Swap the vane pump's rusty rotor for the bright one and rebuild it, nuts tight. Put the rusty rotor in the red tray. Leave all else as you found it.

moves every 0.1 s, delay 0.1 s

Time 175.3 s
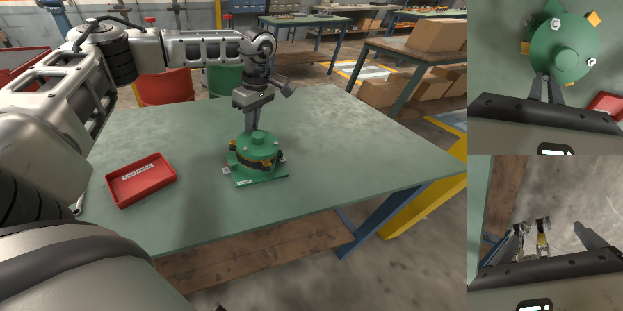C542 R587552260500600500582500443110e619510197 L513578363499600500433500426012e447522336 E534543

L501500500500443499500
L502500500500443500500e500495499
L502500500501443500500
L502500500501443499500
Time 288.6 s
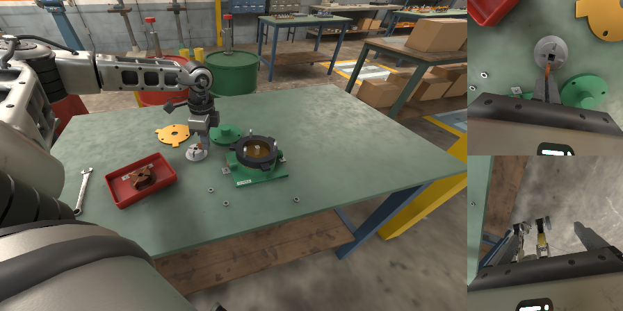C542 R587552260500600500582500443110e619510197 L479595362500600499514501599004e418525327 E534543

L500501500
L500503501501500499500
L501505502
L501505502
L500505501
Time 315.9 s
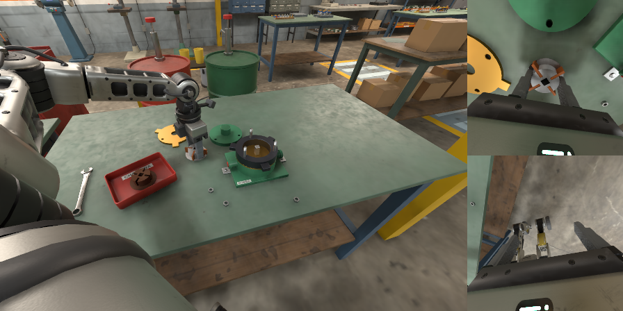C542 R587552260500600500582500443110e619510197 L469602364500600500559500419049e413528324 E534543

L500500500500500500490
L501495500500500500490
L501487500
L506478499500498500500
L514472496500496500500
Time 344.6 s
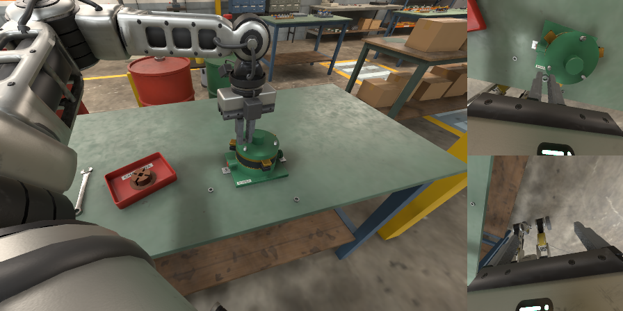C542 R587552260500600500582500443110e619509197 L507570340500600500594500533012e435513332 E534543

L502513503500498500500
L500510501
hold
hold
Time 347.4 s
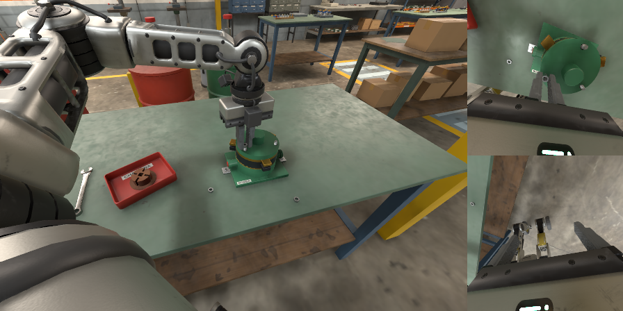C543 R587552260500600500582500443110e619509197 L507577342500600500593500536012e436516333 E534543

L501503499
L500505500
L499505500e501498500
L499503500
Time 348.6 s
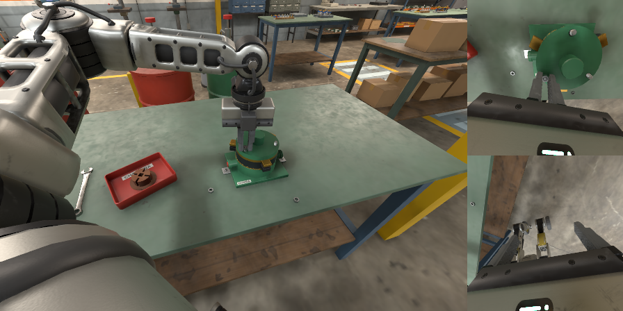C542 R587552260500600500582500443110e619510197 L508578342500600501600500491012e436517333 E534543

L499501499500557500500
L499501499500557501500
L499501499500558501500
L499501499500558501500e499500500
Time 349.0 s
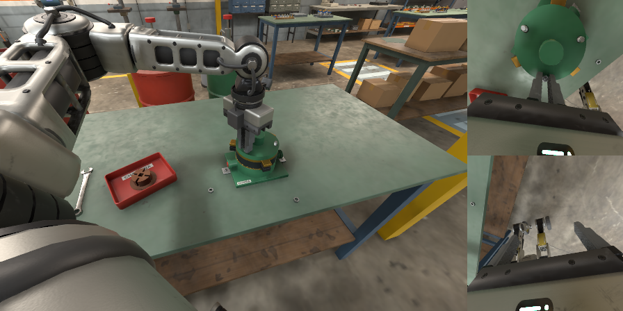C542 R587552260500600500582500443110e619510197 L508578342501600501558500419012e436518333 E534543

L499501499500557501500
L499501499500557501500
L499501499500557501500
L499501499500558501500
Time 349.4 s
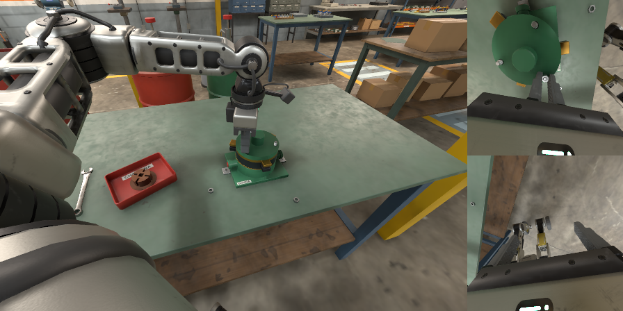C542 R587553260500600500582500443110e619510197 L508579342500600501476501403012e436519333 E534543

L499501499500558501500e500501500
L499501499500557501500
L499501499500557501500
L499501499499558501500
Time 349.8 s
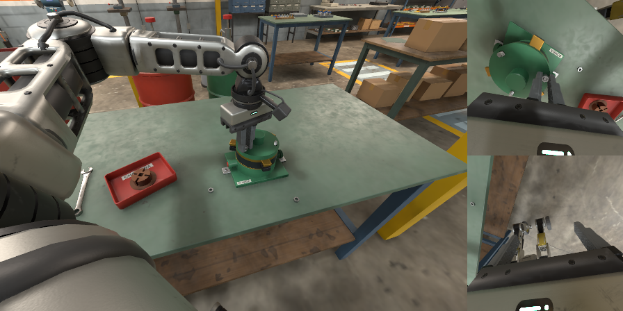C542 R587552260500600500582500443110e619510197 L508578342500600501411501455012e436520333 E534543

L499501499499558501500e499500500
L499501499500557501500
L499501499500557501500
L499501499500557501500
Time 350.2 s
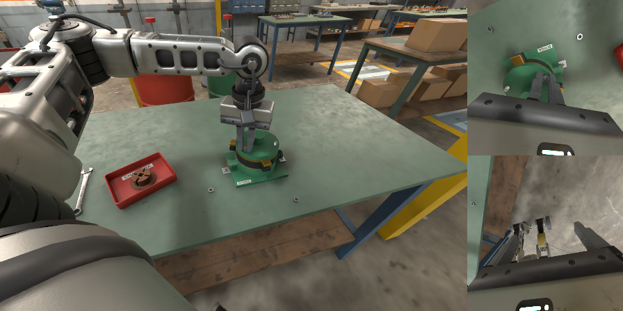C542 R587552260500600500582500443110e619510197 L508579342500600501408500539012e436520334 E534543

L499501499500557501500e499501500
L499501499500554501500
L499501499500534501500
L499500499500512500500
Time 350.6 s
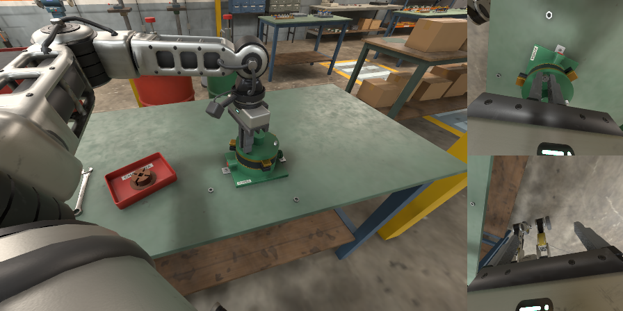C542 R587552260500600500582500443110e619510197 L508579342500600501463500593012e436521334 E534543

hold
hold
L500500500
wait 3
L500500500500500500510
L500500500500500500508
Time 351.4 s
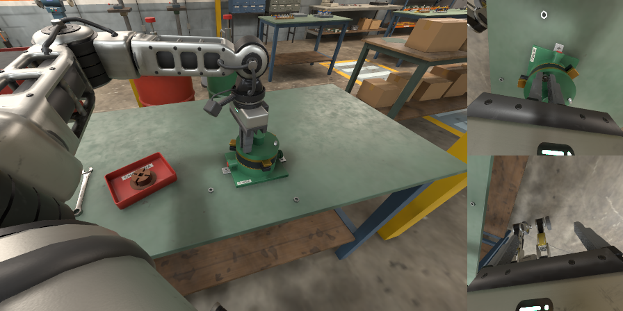C542 R587552260500600500582500443110e619510197 L508579342500600501467500594012e436522334 E534543

hold
hold
L499500500500491500500
L499500499499469500500
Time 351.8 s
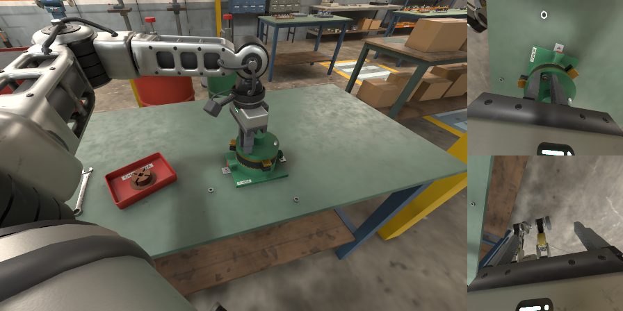C542 R587552260500600500582500443110e619510197 L508579342500600501465500594020e436522334 E534543

L499500499499451500500
L499500500500444500500
L500500500500443500500e499495499
L500500500500442500500
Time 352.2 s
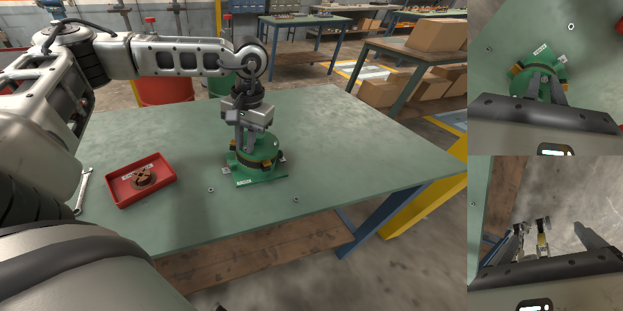C542 R587552260500600500582500443110e619509197 L507579341500600500412500547020e436522334 E534543

L500500500500442500500
L500500500500443500500
L500500500500443499500
L500500500500443499500e500497500
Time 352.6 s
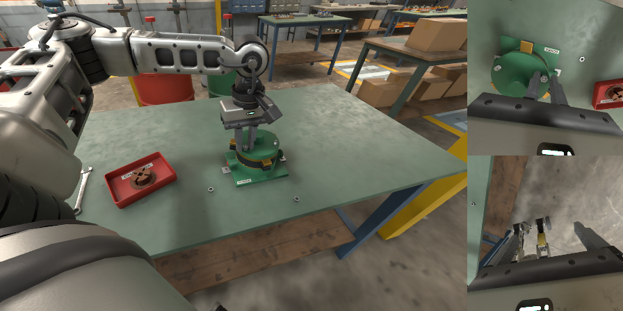C542 R587552260500600500582500443110e619509197 L508578341500600500407500462020e436520334 E534543

L500500500500443500500
L500500500500443500500
L500500500500442500500e499496499
L500499500500442499500
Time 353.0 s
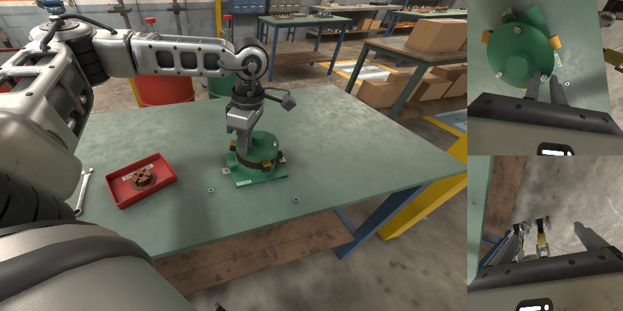C542 R587553260500600500582500443110e619510197 L508579341500600500469500405020e436520334 E534543

L500499500500443499500
L500500500499443500500
L500501500499443500500e502497500
L500500500500443500500
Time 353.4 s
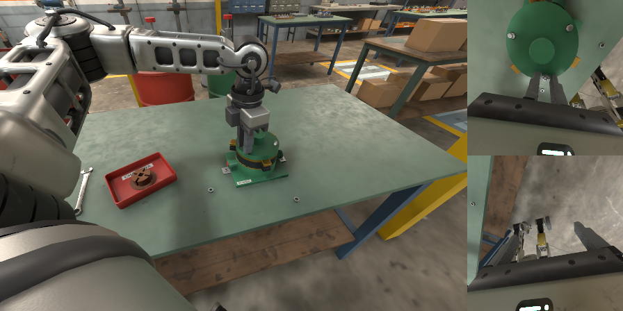C542 R587552260500600500582500443110e619510197 L508578342500600500553500415020e436519333 E534543

L500499500500443500500
L500500500500443500500
L500500500500442500500e500494499
L500500500500442500500
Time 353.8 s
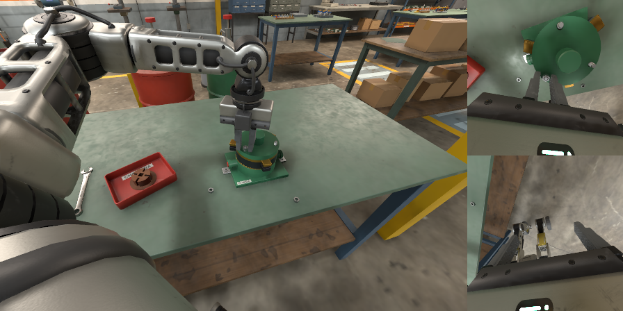C542 R587552260500600500582500443110e619510197 L508578342500600500599500486020e436518333 E534543

L500499500500443500500
L500500500500443500500
L500500500500452500500
L501500500500474500500
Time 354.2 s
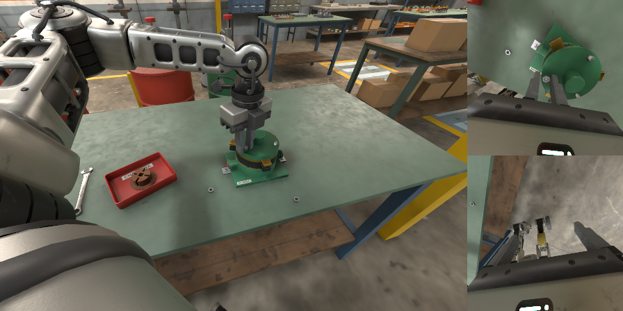C542 R587552260500600500582500443110e619510197 L507578342500600500575500566020e436516333 E534543

hold
L500500500
hold
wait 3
L500501500
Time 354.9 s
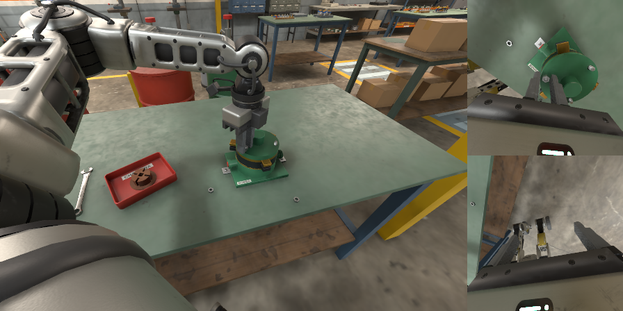C542 R587552260500600500582500443110e619510197 L508578342500600500566500575020e436516333 E534543

hold
hold
hold
L500500500500500500480
hold
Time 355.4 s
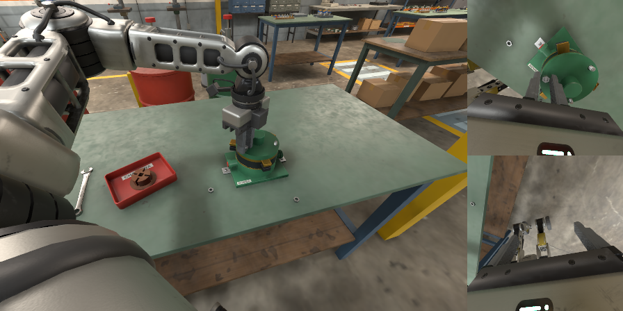C542 R587552260500600500582500443110e619510197 L508579342500600500566500575020e436516333 E534543

hold
hold
L499500499500509500500
L499500499500531500500e501500500
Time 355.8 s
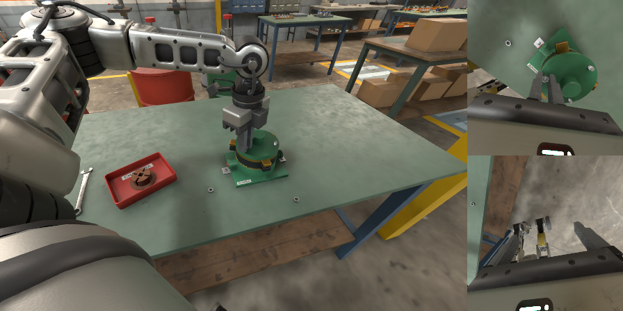C543 R587552260500600500582500443110e619510197 L508579342500600500567500574012e436516333 E534543

L499500499500550500500
L499500499500557501500
L499500499500558501500
L499500499500558501500e500500500
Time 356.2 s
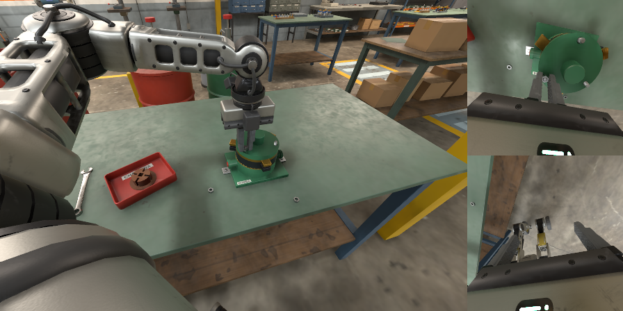C543 R587552260500600500582500443110e619510197 L508579342500600500599500511012e436517333 E534543

L499500499500558500500
L498500499500558500500
L498500499500558501500
L498500499500558501500e500500500
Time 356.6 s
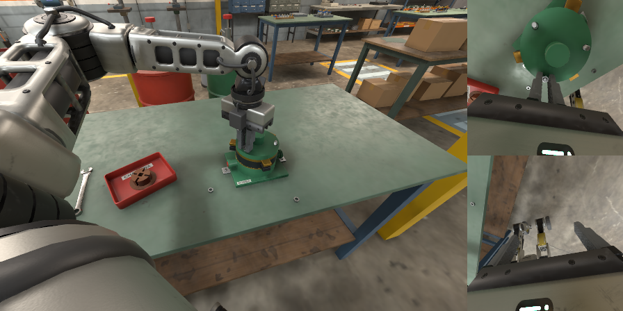C543 R587552260500600500582500443110e619509197 L508578342501600500572499431012e436518333 E534543

L498500499500558501500
L498500499501558501500
L498500499500558501500
L498500499500558501500
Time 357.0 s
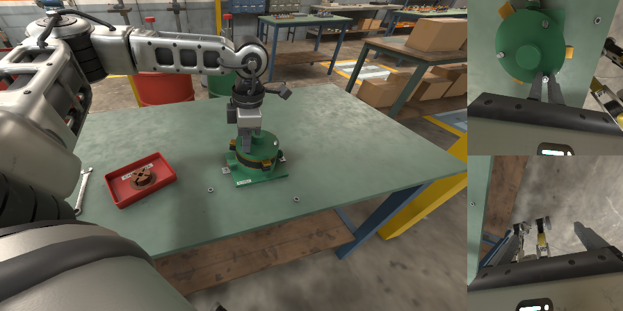C543 R587552260500600500582500443110e619509197 L508579342501600501494501400012e436519333 E534543

L498500500500558501500e500500500
L498500500500558501500
L498500500500558501500
L498500500500558501500
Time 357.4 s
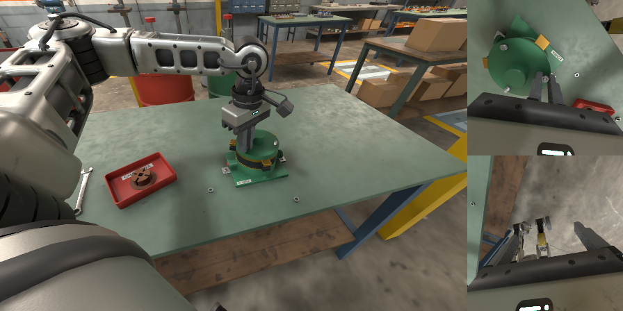C542 R587552260500600500582500443110e619509197 L508579342501600500419501441012e436520334 E534543

L498500500501558501500e500500500
L498500500501558500500
L499500500500558501500
L499500500500558501500
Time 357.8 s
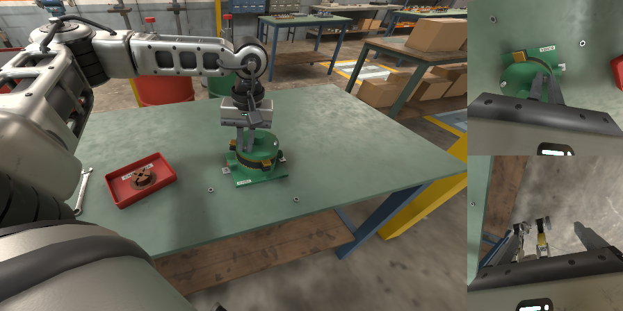C542 R587552260500600500582500443110e619510197 L508579342501600500403501524012e436521334 E534543

L499500500500557501500e500499500
L499500500500557500500
L499500500500548500500
L499500500501526500500
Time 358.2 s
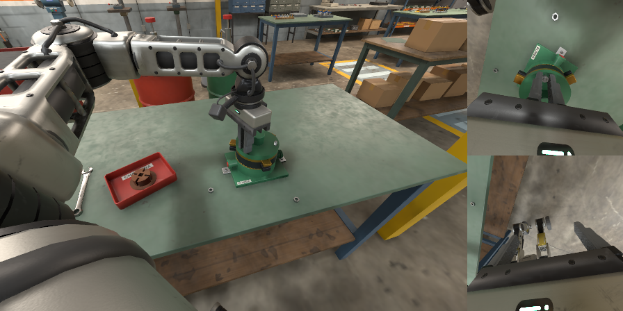C542 R587552260500600500582500443110e619510197 L508579342501600500455501589012e436522334 E534543

hold
L499500500500501501500
hold
hold
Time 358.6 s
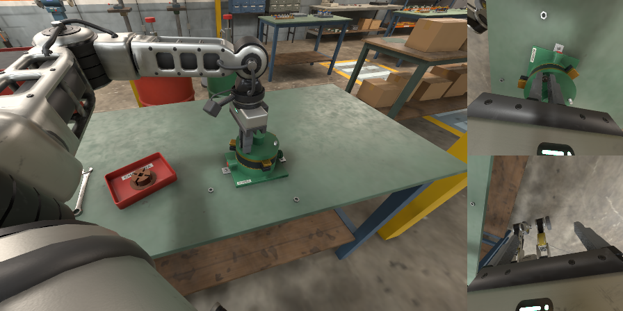C542 R587552260500600500582500443110e619510197 L508579342500600500468500595012e436522334 E534543

L499500500500500500510
L499500500500500500508
hold
hold
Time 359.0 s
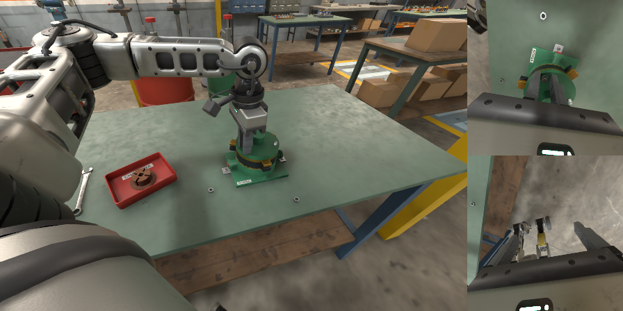C542 R587552260500600500582500443110e619510197 L508579342500600500468500595020e436522334 E534543

L500500500500490500500
L500500500500468500500
L500500500500450500500e502497500
L501500500500444500500
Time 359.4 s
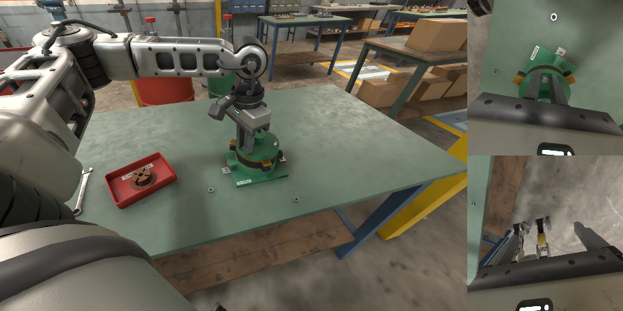C542 R587552260500600500582500443110e619510197 L507579342500600500439500580020e436522334 E534543

L501499500500443500500
L500500500500443499500e501498500
L500500500500443499500
L500500500500443499500
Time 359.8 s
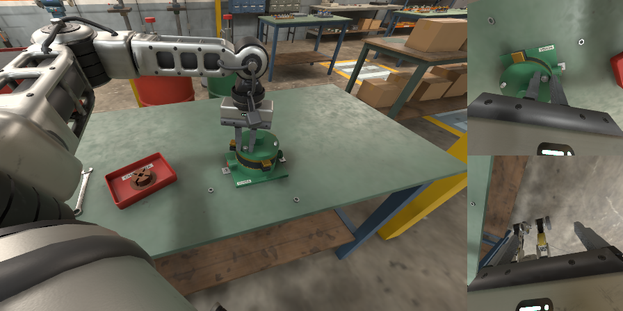C542 R587553260500600500582500443110e619510197 L508579342500600501400500505020e436521334 E534543

L500500500499443500500e499496499
L500500500499442500500
L500499500500442500500
L500500499500443500500
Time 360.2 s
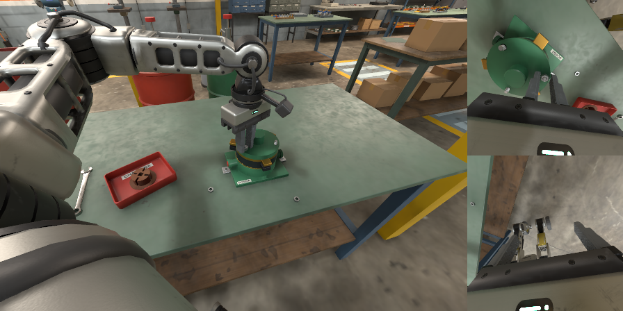C542 R587552260500600500582500443110e619509197 L508578342500600500432500427020e436519333 E534543

L500500500500443500500
L500500500500443500500e501497500
L500500500500443500500
L500500500500443499500
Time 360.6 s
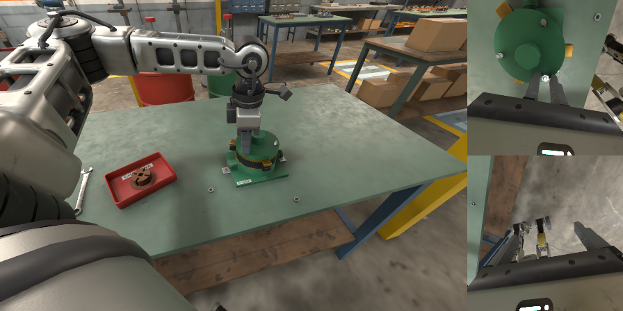C542 R587552260500600500582500443110e619510197 L508579342500600500512500401020e436519333 E534543

L500501500500443499500e499496499
L500500500500443500500
L500499500500442500500
L500500500500442500500
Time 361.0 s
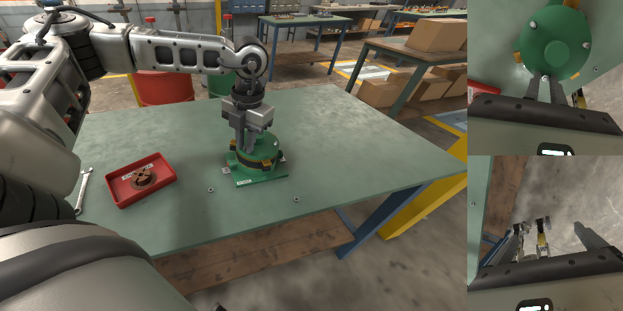C542 R587552260500600500582500443110e619510197 L508579342500600500584500445020e436518333 E534543

L500500500500443500500e501497500
L500500500499443500500
L500500500500443500500
L500500500500443500500e500495499
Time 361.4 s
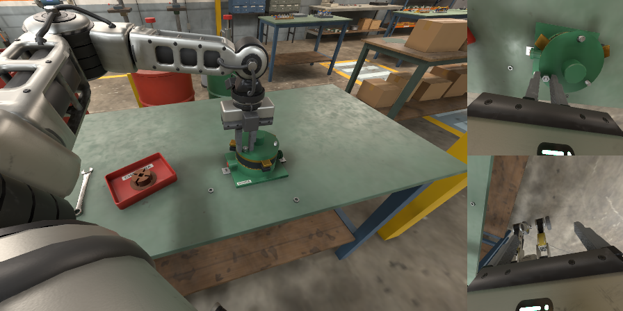C542 R587553260500600500582500443110e619510197 L508579342500600500596500529020e436518333 E534543

L500500500500452500500
L500500500500474500500
L500500500500492500500
hold
